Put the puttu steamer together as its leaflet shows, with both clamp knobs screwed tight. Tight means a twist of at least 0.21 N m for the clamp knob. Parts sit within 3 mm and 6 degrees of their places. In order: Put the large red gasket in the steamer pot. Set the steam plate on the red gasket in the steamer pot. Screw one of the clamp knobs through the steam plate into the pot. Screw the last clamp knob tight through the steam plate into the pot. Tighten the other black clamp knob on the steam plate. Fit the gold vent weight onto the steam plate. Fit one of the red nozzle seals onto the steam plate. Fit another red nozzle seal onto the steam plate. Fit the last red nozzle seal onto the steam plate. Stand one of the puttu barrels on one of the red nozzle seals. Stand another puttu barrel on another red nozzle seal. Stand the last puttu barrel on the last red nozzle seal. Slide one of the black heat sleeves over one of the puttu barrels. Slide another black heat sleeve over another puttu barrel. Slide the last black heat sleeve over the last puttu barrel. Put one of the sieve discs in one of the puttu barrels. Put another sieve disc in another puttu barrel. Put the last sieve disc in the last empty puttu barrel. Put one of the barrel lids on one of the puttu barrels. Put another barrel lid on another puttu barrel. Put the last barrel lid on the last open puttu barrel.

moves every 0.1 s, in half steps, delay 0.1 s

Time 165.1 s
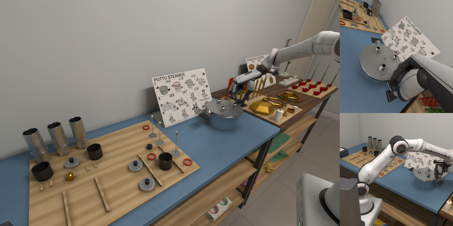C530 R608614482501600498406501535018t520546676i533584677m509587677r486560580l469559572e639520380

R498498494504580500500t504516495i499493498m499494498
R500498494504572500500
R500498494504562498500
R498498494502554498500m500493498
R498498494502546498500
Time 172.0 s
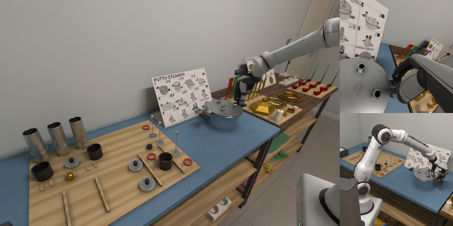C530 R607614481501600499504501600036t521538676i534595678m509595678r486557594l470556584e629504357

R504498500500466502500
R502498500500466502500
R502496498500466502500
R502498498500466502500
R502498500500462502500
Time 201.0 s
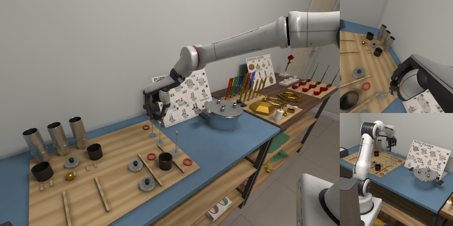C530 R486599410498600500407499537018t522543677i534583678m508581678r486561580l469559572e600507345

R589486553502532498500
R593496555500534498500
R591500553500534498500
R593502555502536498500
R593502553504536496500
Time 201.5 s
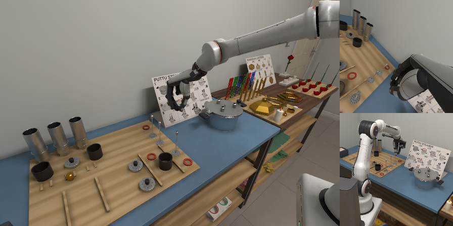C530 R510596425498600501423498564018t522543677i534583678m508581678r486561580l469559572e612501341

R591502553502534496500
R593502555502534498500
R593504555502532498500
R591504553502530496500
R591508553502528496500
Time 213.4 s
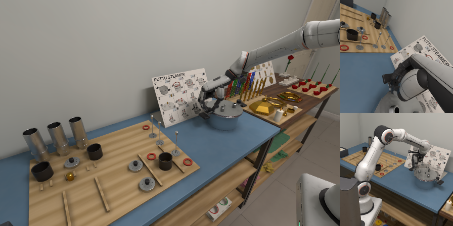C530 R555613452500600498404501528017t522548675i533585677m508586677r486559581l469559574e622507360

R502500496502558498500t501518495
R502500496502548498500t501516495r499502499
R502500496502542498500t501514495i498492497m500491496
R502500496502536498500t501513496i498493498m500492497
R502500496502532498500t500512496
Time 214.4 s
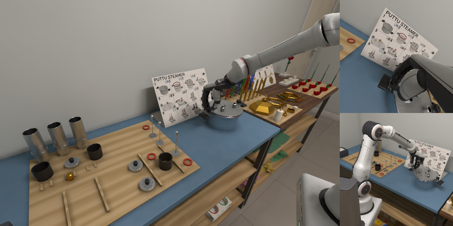C530 R555613451499600499457500590017t522548675i533587677m509587677r485561579l468560572e621500346

R502500496500538498500
R502500496500546498500t500512496
R502500498500556498500
R502500498500566498500
R502500500500578498500
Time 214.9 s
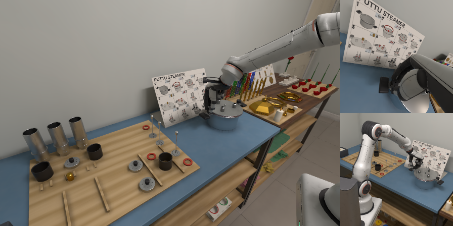C530 R554613451499600499496501600017t522548676i533586677m509587677r485561579l468560572e617501345

R500500500500588498500
R500500500500592496500
R500500500498592496500t500515496i499494498
R500498500498592498500
R502498500498592498500
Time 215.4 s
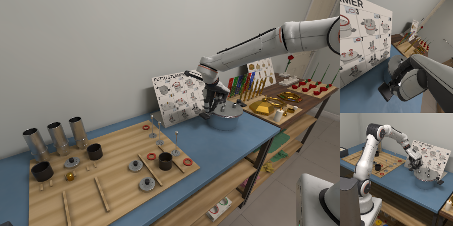C530 R554613452499600501570500572018t521547676i533585677m509586677r485561579l468560572e602510355

R500500500498588498500
R500500500498584500500t500513496i499495498m500494498
R500498498498576500500t500512496
R500498498498564500500t500511497m500494498
R500500498498544500500
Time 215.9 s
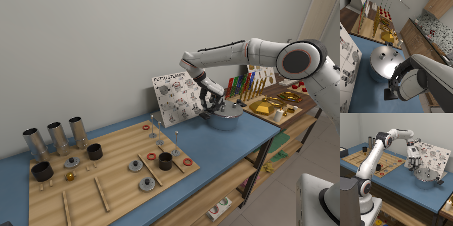C530 R554613452500600501600500499018t521547676i533586677m509587678r485561579l468560572e590530371

R500500498498518502500m500494497
hold
R500498498
hold
Rt500505498i500497499m500497499
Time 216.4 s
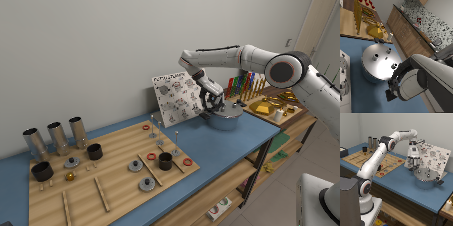C530 R554613452500600500598500479018t521547676i533586677m509587677r485561579l468560572e588537376

Rt500499500i500501500m500499500
Rm500501500
Rt500498500i500502500m500502500
Rt500498500i500502500m500502500
Rt500496500i500503500m500503500
Rt500494500i499506500m500506500r500500504l500499502
Rt500494500i499507500m500506500r500497508l501497508
Rt500496501i500504501m500503501r500498505l501498505
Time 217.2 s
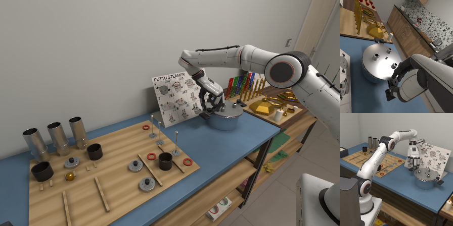C530 R554613452500600500598500479028t521542676i534591677m509592677r485561580l468559572e588537376

Rr500497508l501498507
R504498496500482500500r500498506l501499506
R504500494500454500500i500499500r500499506
R504498492500432500500
R504496494502420500500r500500502l501500501
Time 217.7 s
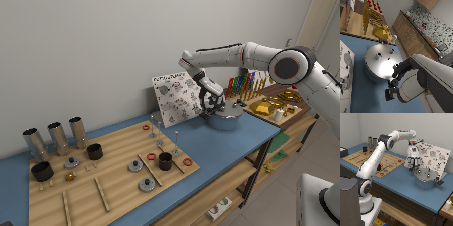C530 R554614452500600500600500496036t521538677i534595678m509595678r485557592l469556583e589531372

R502496496502414500500
R502496496502412500500
R502496496502410500500
R502496496502410502500
R504496496502406502500
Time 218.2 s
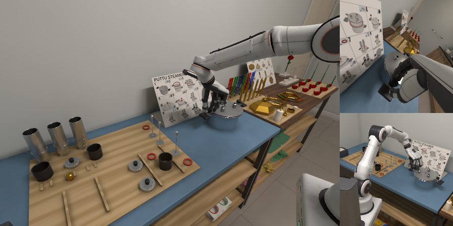C530 R555614451500600499572500569036t521538677i534595678m509595678r486557594l470556584e601511356

R504496496502406502500
R504496496502408502500
R504498498502420502500
R504496498500440504500
R504496500500454504500
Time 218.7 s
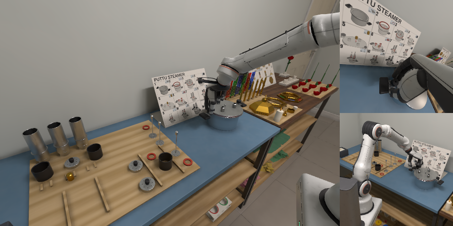C530 R555614451501600499495501600036t521538677i534595678m509595678r486557594l470556584e617501345

R504496502502458502500
R504498500500464502500
R504498500500468502500
R504498500500468502500
R502498500500468502500
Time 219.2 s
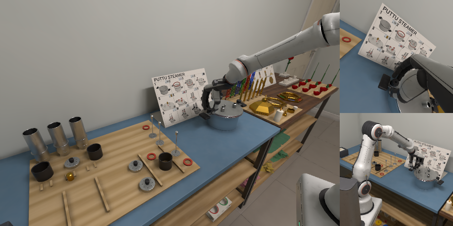C530 R555614451501600499458501591036t521538677i534595678m509595678r486557594l470556584e621500345

R502496502500468502500
R502498500500468502500
R502500500498466502500
R502500500498464502500
R502498500500458502500
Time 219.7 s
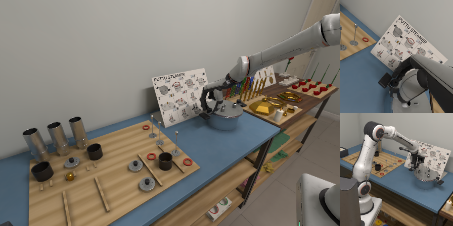C530 R555614451501600500432501573036t521538677i534595678m509595678r486557594l470556584e622501348

R502496500500452502500
R502498500498448502500
R502498500498438502500
R500498500498428502500
R500498502498422502500
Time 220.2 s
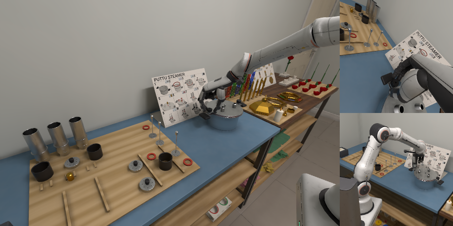C530 R555613451501600501406501533036t521538677i534595678m509595678r486557594l470556584e622505357

R500500502496416500500
R502500502496412500500
R502500500496420500500
R502500500496438500500
R502500498496466498500
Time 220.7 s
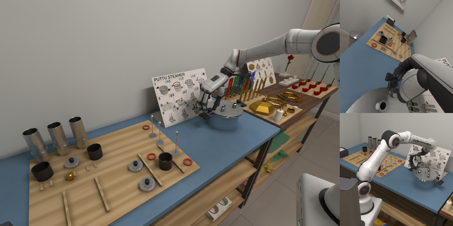C530 R555613452500600501409501458036t521538677i534595678m509595678r486557594l470556584e617519376

R502500498
hold
hold
Rt500505500i500496500m500495500
Rt500506500i500495500m500494500
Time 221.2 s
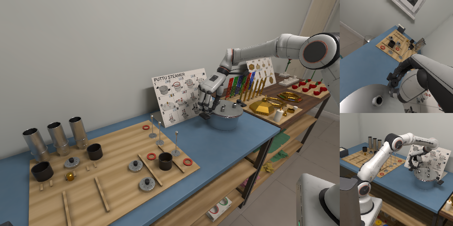C530 R555614452501600500417501445036t521538677i534595678m509595678r486557594l470556584e614524380

Ri500495500m500494500
Rt500505500i500494500m500495500
Rt501505498i500497499m500497498
Rt501514496i499493498m500493497r500500496l500500497
R500498498500506502500t501512496i499495498l501500496
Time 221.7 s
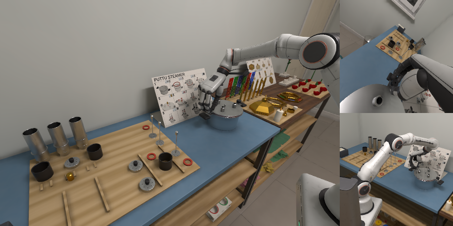C530 R555614452501600500417501445021t521545677i534588678m509587678r486557594l470556584e614524380

R500496496500528502500t501513497r500500496l501501496
R502496496502552500500t502518494i499492497m499493497r500500496l501501496
R500496496502572500500t502518495i499492498r500501496
R500496496502584500500t502517495r500501496l500501497
R500496496502588502500r500501496l500501497
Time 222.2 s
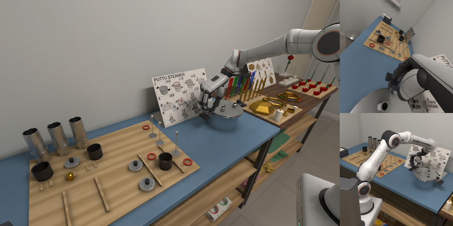C530 R555614452501600499403501478017t521547676i534586677m508585677r486557587l470557578e618516373

R500498496504586502500t501515496i499494498m500494498r500501496l500501497
R500498496504578500500t501514496r500501496l500501497
R500496496504568500500t501513497i499495499m500495499r500501497l500501497
R500498496504558500500t501511497r500501497
R500498496504550498500i499496498m500495498r499502498
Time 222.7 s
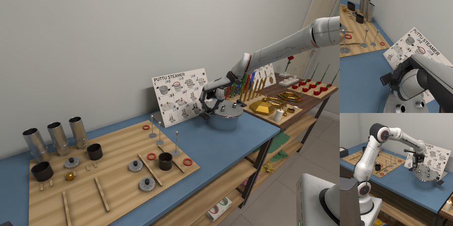C530 R555614451500600498414501551017t521547676i534586677m508586677r486559581l469559574e622504354

R500498496502544498500t501509497i499496498m500496498
R500498496502538500500t501507498i499497499m501497499r499502499
R500498498502532500500
R500498498502530498500t501510498i499495499m500495499
R500498498502528498500t501510497i499494498m500494498
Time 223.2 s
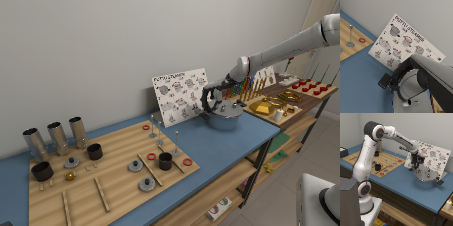C530 R555614451499600499441500581018t521547676i534587678m509586678r485561579l469559572e622501347

R500498496502528498500i499495498m500495498
R500498498500530498500t501508497m500496498
R500498498500532498500t501507498i499496499
R500498498500536498500t501508498i499495499m500495498
R500498496500542498500t502513496i498493498m500493497
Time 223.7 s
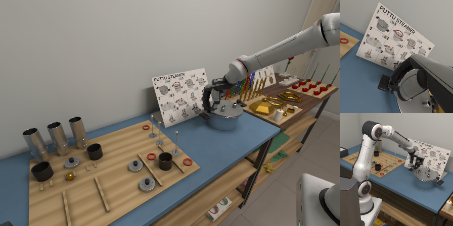C530 R555614451499600499467501594018t521547676i534587677m509586678r485561579l469559572e621500345

R500498498502550498500t502514496
R500498498502558498500t502513497
R500498500500570498500i499493498
R500498500500584498500t501512497
R498498500500592496500i499494498m499494498
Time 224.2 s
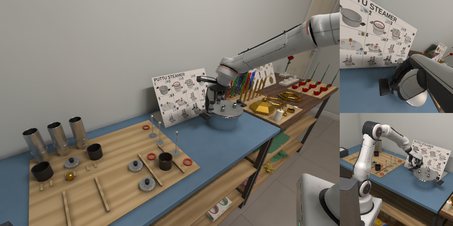C530 R555614451498600499518501598018t521548676i534587678m509586677r485561579l469559572e614502347

R498498500500592496500t501510497m499495499
R500498500498590498500t501509498i499495499m500496499
R500498502498592498500t501508498i499496499
R500498502498590498500t501507498m500497499
R500498502498586498500t501506498i499497499m500498499
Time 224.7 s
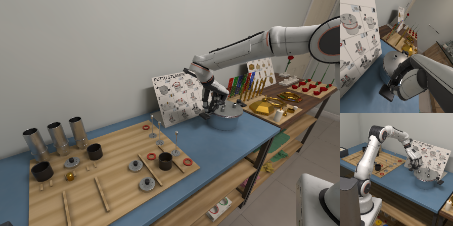C530 R554614452499600501587501549018t521547676i534587678m509586678r485561579l469559572e597516360

R500498502498580498500t501505498i499498499m500498499
R500498500498568498500t501504499r500500501
R500498500498552500500t501506499m500497499l501500501
R500498500500528502500t501509498i499495499m500495498
Rt501510497i499494498m500494497l501500500
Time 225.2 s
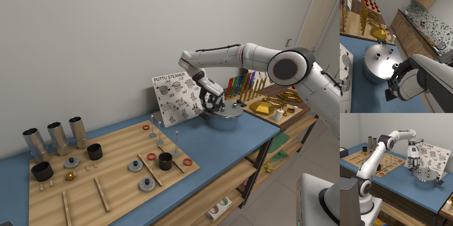C530 R554614452500600501598500483019t521547676i533588678m509587678r485561580l469559573e588536375

Rt502509497r500501499
R500498498498500500500t502508498m500495498l500500499
hold
Rt501511497i499493498m500494498
Rt501507498i499495499m500496499
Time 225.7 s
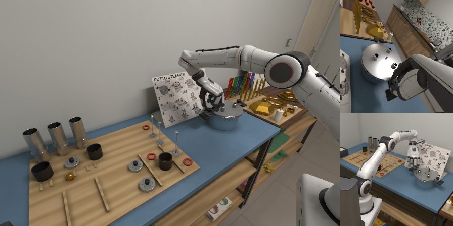C530 R554614452500600500598500479018t521548676i534587677m509587678r486561580l469559572e588537376

Rt500502500i500499500m500499500
Rt500499500i500501500m500501500
Rt500498500i500501500m500501500
Rt500498500i500502500m500502500
Rt500497500i500502500m500502500
Rt500494500i499506499m500507499r500499502l500499502
Rt500493500i499506500m500507499r500497508l502496504
Ri500504500m500505500r500498505l501497507
Rm500501500r500496506l501499504
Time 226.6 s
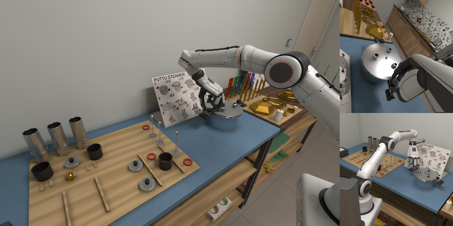C530 R554614452500600500598500479032t521541676i533594677m509594677r486560582l469557574e588537376

R504498498500492500500i500499500r500497505l501500503
R504498496500466500500m500499500l501500502
R504498494500440500500r500500503l501500502
R504496492502424500500r500500503l500500502
R502496494502414500500r500501502l500500502
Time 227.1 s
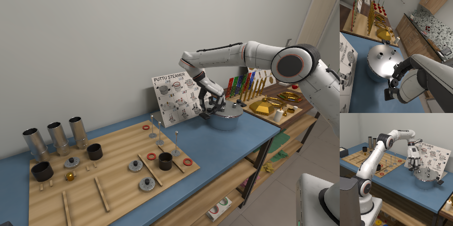C530 R555614452500600499600500503035t521538676i533595678m509595678r486556590l470556580e590529370

R502496496502412502500r500501502l500500503
R502496496502410502500r500501502
R502496496502408500500l501500502
R502496496502406500500
R504496496502408502500
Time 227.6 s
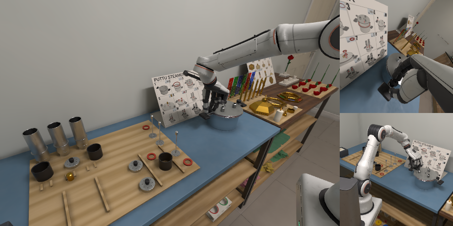C530 R555614451500600499564500577035t521538676i533595678m509595678r486557594l469556584e603509354

R504496498502410504500
R504496498502416504500
R504496498502432502500
R504496498502448502500
R502496500500456502500
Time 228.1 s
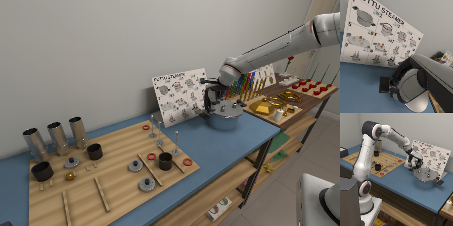C530 R555614451501600499490501599035t521538676i533595678m509595678r486557594l470556584e618501345

R504496502500460502500
R504498502500466504500
R504498500500468504500
R504496500500468502500
R504496500500470502500
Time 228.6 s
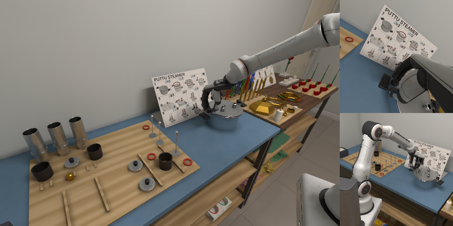C530 R555614451501600499454501589035t521538676i533595678m509595678r486557594l470556584e621500345

R502498500500470502500
R502498500500468502500
R502498500498466502500
R502500500498460500500
R500498502500454502500
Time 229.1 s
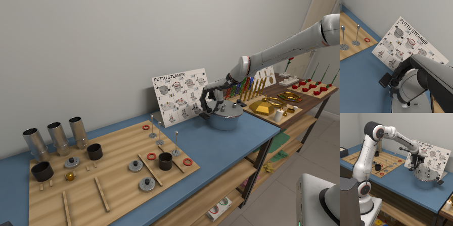C530 R555614451501600500430501571035t521538676i533595678m509595678r486557594l470556584e623501349

R500498502500452502500
R502498500498444502500
R502498500498432502500
R502498502498422502500
R500498502498416500500
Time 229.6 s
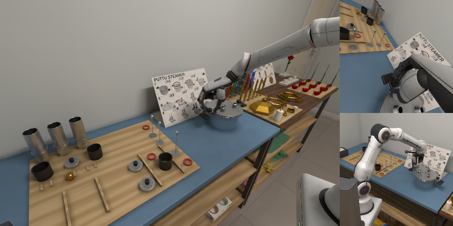C530 R555614451501600501404501527035t521538676i533595678m509595678r486557594l470556584e622506359

R500500500496412500500
R502500500496416500500
R502500502496426500500
R500498500496452500500
R500500498496480498500
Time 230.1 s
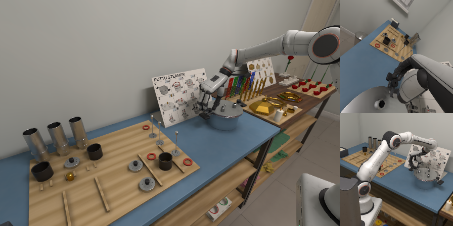C530 R555613452500600502413501451035t521538676i533595678m509595678r486557594l470556584e616521378

hold
R502498498
Rm500499500
Rt500504500i500496500m500495500
hold
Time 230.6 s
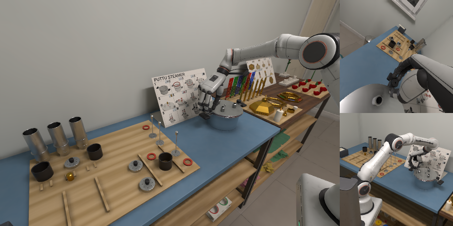C530 R555614452501600500417501444035t521538676i533595678m509595678r486557594l470556584e614524381

Ri500496500m500495500
Rt500503500i500496500m500495500
Rt500503500i500496500
Ri500496500
Rt500503500m500499500
